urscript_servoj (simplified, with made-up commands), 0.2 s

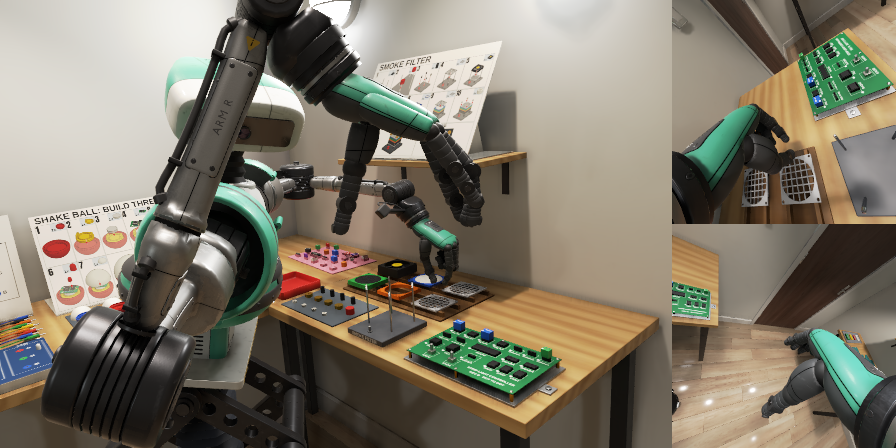R joints -21 80 95 117 99 -115 18, 299 -434 384, 0 -1 -100, 100 0 0, 96, tips 15 -12 123, 21 106 124, 4 106 125, -13 107 122, -28 104 102. L joints 102 73 -95 121 84 -49 9, 486 182 97, -1 -2 -100, -75 66 -1, 5, tips 15 -33 124, 16 -61 126, 6 -44 74, -10 -40 66, -22 -39 59. Torso joints 196. Base. Camera 216 -901 486, 4 98 -21, 99 -6 -9
right: servoj([-0.3652, 1.3918, 1.6568, 2.0422, 1.7196, -2.0065, 0.3157])
right: rq_move(0)
right: set_thumb([0.015, -0.012, 0.123])
right: set_index([0.021, 0.106, 0.124])
right: set_middle([0.004, 0.106, 0.125])
right: set_ring([-0.013, 0.107, 0.122])
right: set_little([-0.028, 0.104, 0.102])
left: servoj([1.7794, 1.2666, -1.6539, 2.1087, 1.4695, -0.8634, 0.1605])
left: rq_move(242)
left: set_thumb([0.015, -0.033, 0.124])
left: set_index([0.016, -0.061, 0.126])
left: set_middle([0.006, -0.044, 0.074])
left: set_ring([-0.010, -0.040, 0.066])
left: set_little([-0.022, -0.039, 0.059])
set_torso([0.196])
set_base([0.000, 0.000, 0.0000])

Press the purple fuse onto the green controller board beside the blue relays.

right: servoj([-0.3652, 1.3915, 1.6569, 2.0426, 1.7185, -2.0064, 0.3148])
left: servoj([1.7656, 1.4944, -1.6362, 2.2239, 1.3837, -0.8998, 0.2736])
left: rq_move(243)
left: set_index([0.016, -0.062, 0.125])
left: set_ring([-0.010, -0.040, 0.067])
left: set_little([-0.021, -0.039, 0.059])
